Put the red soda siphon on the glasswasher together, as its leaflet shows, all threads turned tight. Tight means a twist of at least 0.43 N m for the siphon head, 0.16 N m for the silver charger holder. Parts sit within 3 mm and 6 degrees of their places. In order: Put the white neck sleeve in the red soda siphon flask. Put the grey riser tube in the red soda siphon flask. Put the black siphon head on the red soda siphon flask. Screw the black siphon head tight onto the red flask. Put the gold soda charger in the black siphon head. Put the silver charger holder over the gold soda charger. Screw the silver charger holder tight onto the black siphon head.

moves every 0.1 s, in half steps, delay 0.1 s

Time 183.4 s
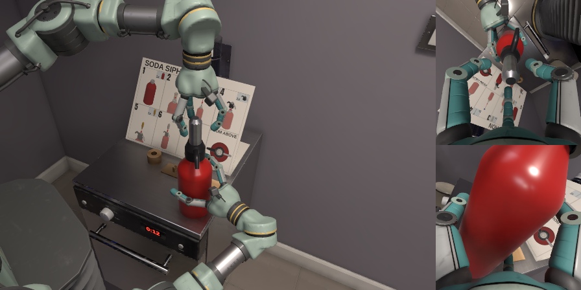C538 R495656408431499572572498569124t500426647i560535646m442534647e483665321 L495605404501600500437501422067t500542647i536479647m464479647e425554410

Rt500503501i492495502m506496501
Rt500510502i482489502m517490501
R498498499t500520502i472482500m527484499 L497498498500496500500t500493500i495503500m505503500
R502502494497500500500t500532500i465476495m533479495 L493500492500486500500t500487500i489506500m510506500
R506504492t500532500i474476496m524480496 L491500488499468502500t500487500i489506500m510506500
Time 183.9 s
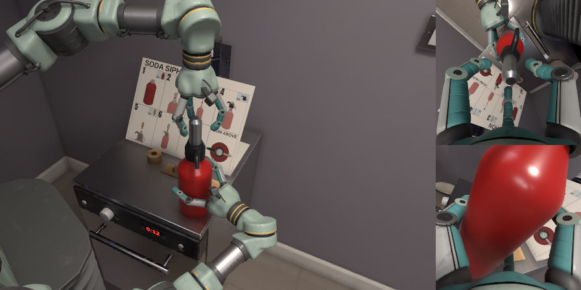C538 R495656408431499572572498569099t500431647i543532647m458530647e483665321 L495605404501600500438500421060t500538647i534481647m467480647e425554410

R506504492497500500500t500529501i486476497m514479497 L492500491499432502500t500497499i497502499m503502499
R505502494t500525502i496476499m505477499 L494498495500400500500t500490497i488507496m512507496
Rt500520502i505479500m496480500 L497500498500378500500t500498500i497502500m503502500
Rt500515503i513484501m486484501 L498498499500370500500t500493498i492505497m508505498
Rt500511503i515490501m484490501 L497498498500368500500t500489495i485509493m513508494
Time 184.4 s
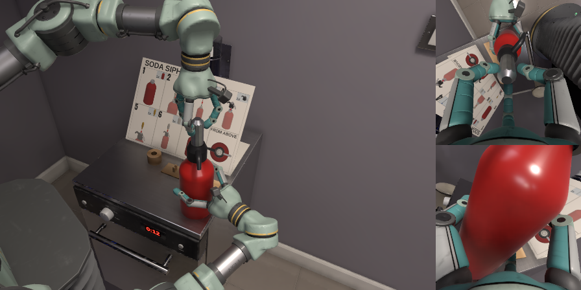C538 R496656408431500572572500569094t500429646i537530647m465530647e483664320 L494605403500600500493500400035t500525646i523487646m478487645e424554411

Rt500508503i508497501m490497501 L496496499500380500500t500502501i501499501m498499501
Rt500511502i501496500m499496500 L494496501500418500500t500504502i504497503
Rt500519503i487489499m514489499 Li505496503m490495505
Rt500530502i474481495m527481494 Lt500502501i502498501m496498502
Rt500531502i472479494m529479493
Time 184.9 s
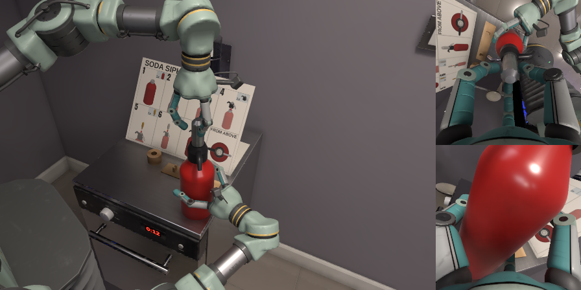C538 R497656407430499572572500570099t500429646i541532648m460532647e484664320 L494605402500600500554500416039t500529647i524486647m477487647e424554411

Rt500528501i481482496m518482496 Lt500499500
Rt500520502i499486500m500486501 Lt500498499i497502499m502501499
Rt500511502i511491502m489491502 L500498497i495503500m505503500
Rt500506502i518493502m483493502 L505498494t500498499i495503500
Rt500504502i520494501m481494501 L505498494i496503500m504502500
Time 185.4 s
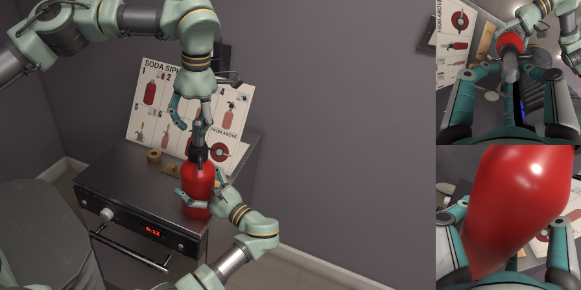C538 R497656407431500572572500569092t500430646i533532647m468533647e484664320 L495605402500600500554500416035t500529647i521488647m479488647e425555410

Rt500503501i516496500m483496500 L502498494i495503500m505503500
Rt500506502i504494500m495494500 L498498496500532500500i499501500m505503500
Rt500515502i486488499m513488499 L497498498500574500500m505503500
Rt500526502i471482495m529481495 L497498498500580500500t500498499i496503498m503501498
Rt500531501i467480493m533479493 L497498498501556498500t500488496i482511491m515508491
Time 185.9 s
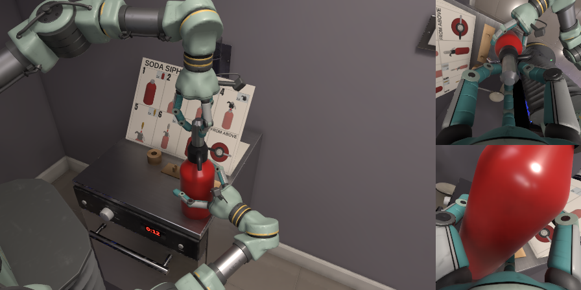C538 R496656408430500572572500570102t500429646i543531647m458532647e484664320 L495605402500600500534500406029t500527647i519488648m484492647e426554409

Ri478482495m523481495 Lt500478491i471518482m526514482
Rt500521502i497487500m504485500 Lt500474487i468520476m530517477
Rt500513503i510490503m491488503 Lt500475487i470520477m529516478
Rt500508503i516493503m485490503 Li471521477
Rt500504502i521495502m479492502 L497498500500508500500
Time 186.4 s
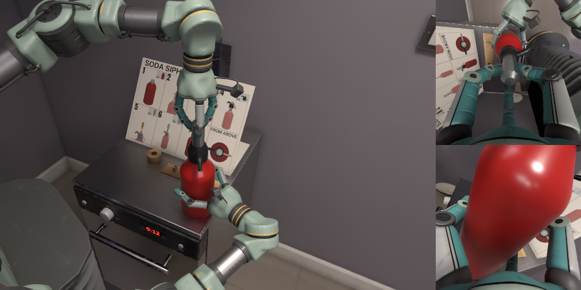C538 R496656407431499572572500569090t500430646i531532647m470533647e483664320 L495606402500600500517500401022t500524646i514488646m487493645e425554409

Rt500503501i519497500m480494500 L497496500500534500500
Ri510498499m488495499 L500496500500552500500
Rt500511502i492492499m506490499 L498496499500546500500i473522477m529515478
Rt500522503i474485497m524483497
Rt500531502i465480493m534478493 Li476525478m532512478
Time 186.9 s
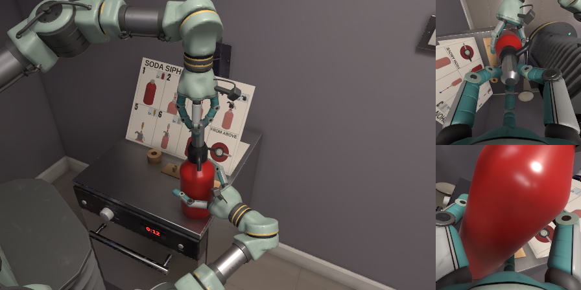C538 R496657408431500572572500569106t500428646i546531647m455532647e483665320 L496606402500600500494500400022t500524646i511487646m485496645e426554409

Rt500530501i473483495m528480494 Li478526479m532511478
Rt500526502i490485499m512483498
Rt500517502i507490502m495486502
Rt500510502i515492503m487488503 Li478527479m533510478
Rt499507502i519494502m482490502
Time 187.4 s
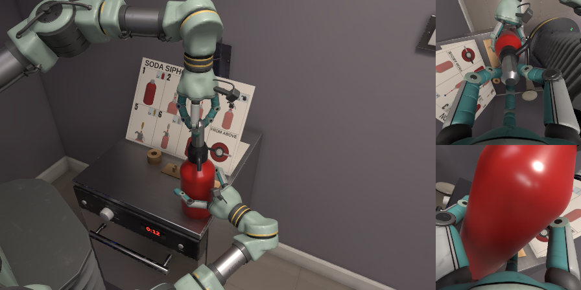C538 R497657407431500573573500569088t500430646i529532647m471533646e483665320 L496606402500600500492500400022t500524646i511487645m484496645e426554409

Rt499504502i520495501m480491501 Li479528479
Rt500504502i514497500m484494501
Rt499507502i501494500m496492500 Lt499475487i479529478m533509478
Rt499518503i483488499m515485499
Rt500529502i468481494m530478494
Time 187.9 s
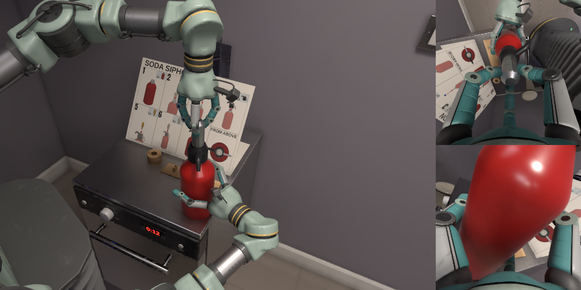C538 R497657408431500572572500569110t500426646i548533648m454533648e483665320 L496606402500600500492500400022t500524646i512487646m485495645e426554409

Rt500531501i469481493m531478493
Rt500528502i481485496m522483495 Lt499477489i478526479m529511480
Rt500510502i499495501m502492501 L496494499500498500500t500489496i489510493m514505493
Rt500497500i509502502m491502502 L497494498500492500500t500501500i501500500m500499500
Rt500496500i510502502m489502502 L497494498500490500500t500502500i502499500m499499500
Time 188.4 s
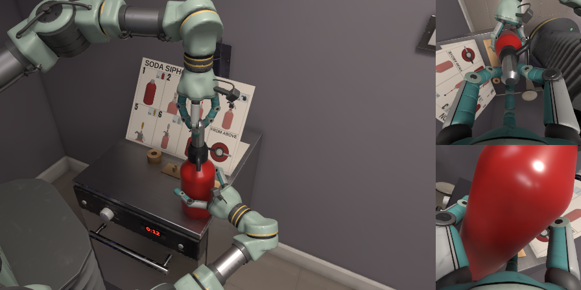C538 R496657407431500573573500569087t500430646i528531645m472533645e483665320 L496606402500600500493500400023t500525646i512487646m485495645e426554409

Rt500496500i510502501m490502501 L496492499t500503500i502499500m498499500
Rt500497500i508501500m492501500 L496474499t500503500i502499500m498498500
R497496498t500494500i517505500m483505500 L496450499501498498500t500509500i513496500m488491500
Rt500493500i530511497m469506498 L492438497506490489500t500517500i524491499m480486500
R498496496t500495501i538510495m470506499 L486444495514478475500t500524500i533487497m476484500
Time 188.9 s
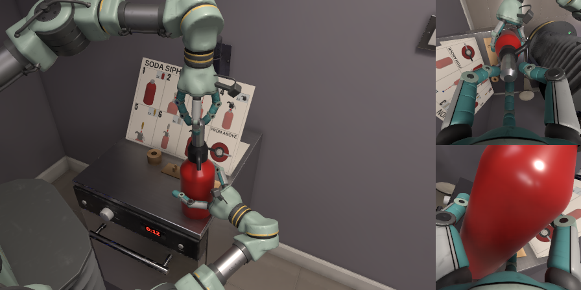C538 R497657407431500572572500569117t500421646i547538647m452538647e483665320 L496601402500600500498500400041t500533646i521483647m477489646e425551407

R505496491t500496500i523503497m482502499 L478458493518470461500t500526500i527488499m477485500e434474556
R513498483t500499500i506498500m495500500 L470468492518464451500t500516500i515493500e423482570
R528498471i496496503 L465476490513462447500t500505500i505498501e420492575
R537496458t500502500m501498500 L460478489507458445500t500499500
R544494453 L453482486497456442500
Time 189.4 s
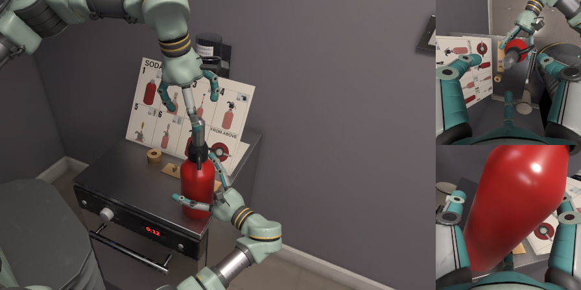C538 R500657404430500572572500570142t500417646i573542646m429542647e486664317 L492593401528595515522509403100t500559646i551470646m451472646e409546420

R542492452 L447486484490454441500
R546486450 L438494482480452441500
R549476447 L431500482471450442500
R551472443 L426506478463450443500
R546472447 L424512474459450445500
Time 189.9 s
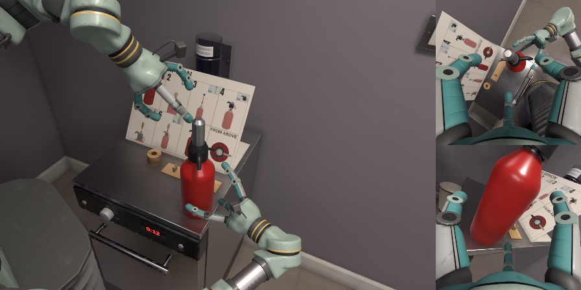C538 R509655395431500572572500569142t500418646i571541647m429540646e492662311 L483591399556580521550487415100t500558646i551471646m450472646e396549431

R534480463 L428510475461456455500
R517486478 L440506479468466466500
L460500487479478479500
L479500491
L491500495495496496500
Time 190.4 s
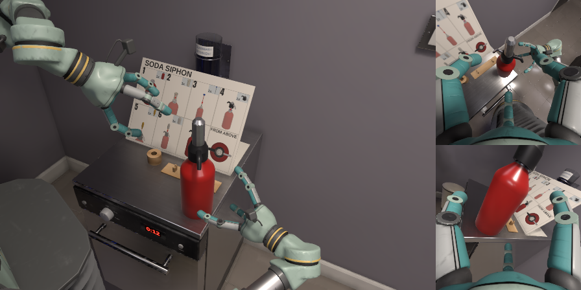C538 R515652387431500572572499569142t500418646i571541647m429540646e498659306 L470592394573564522562450440100t500558646i551471646m450472646e387555439

hold
R497498500 L498498499
hold
hold
hold
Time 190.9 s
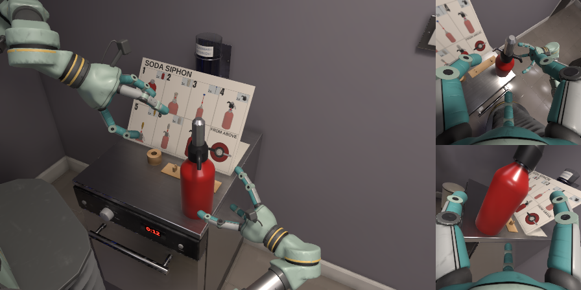C538 R515652387431500572572500569142t500418646i571541647m429540646e498659306 L469592394574564522562449441100t500558646i551471646m450472646e387555439

L498498499
hold
hold
L498498499
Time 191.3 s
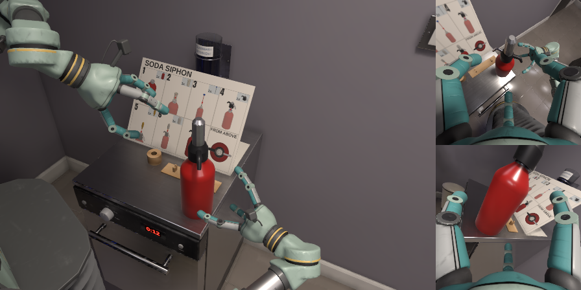C538 R515652387431500572572500569142t500418646i571541647m429540646e498659307 L469592394573564522562449441100t500558646i551471646m450472646e387555439

done
